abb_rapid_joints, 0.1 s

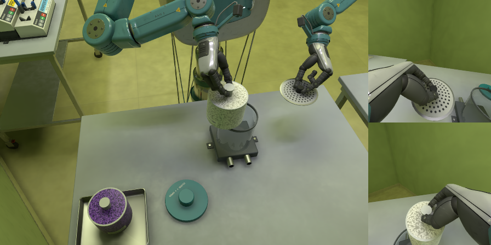R joints 48 39 -59 131 12 -97 121, 472 -138 303, 41 43 -80, 72 -69 0, 6, tips 14 31 124, 15 61 125, 6 45 63. L joints 50 54 -80 121 5 -46 126, 462 119 215, 23 -67 -71, -95 -32 -1, 5, tips 16 -32 124, 16 -59 126, 7 -45 63. Torso joints 432. Base. Camera 915 -379 810, -58 16 -80, 29 96 -3
T_ROB_R: MoveAbsJ [47.6,39.1,-58.9,131.0,12.5,-97.5,120.6], vmax, fine, tool0;
T_ROB_R: g_MoveTo 6.5;
T_ROB_R: Set_thumb [14.1,31.3,123.7];
T_ROB_R: Set_index [15.5,60.7,125.2];
T_ROB_R: Set_middle [6.1,44.8,63.3];
T_ROB_L: MoveAbsJ [50.2,54.2,-80.4,120.8,5.1,-46.5,126.3], vmax, fine, tool0;
T_ROB_L: g_MoveTo 5.3;
T_ROB_L: Set_thumb [15.5,-31.7,124.1];
T_ROB_L: Set_index [15.8,-59.0,125.6];
T_ROB_L: Set_middle [6.5,-45.1,62.7];
Set_torso [432.1];
Set_base [0.0,0.0,0.0];

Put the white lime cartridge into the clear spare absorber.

T_ROB_R: MoveAbsJ [47.8,33.8,-62.1,129.7,9.7,-97.8,120.3], vmax, fine, tool0;
T_ROB_R: g_MoveTo 0.0;
T_ROB_R: Set_thumb [19.4,63.7,109.1];
T_ROB_R: Set_index [22.3,27.2,108.3];
T_ROB_R: Set_middle [6.1,44.8,63.2];
T_ROB_L: MoveAbsJ [50.2,54.2,-80.4,121.0,5.1,-46.6,126.3], vmax, fine, tool0;
T_ROB_L: g_MoveTo 0.0;
T_ROB_L: Set_thumb [20.2,-65.8,109.0];
T_ROB_L: Set_index [22.7,-24.7,107.4];
T_ROB_L: Set_middle [6.5,-45.0,63.4];
Set_base [0.0,0.1,0.0];
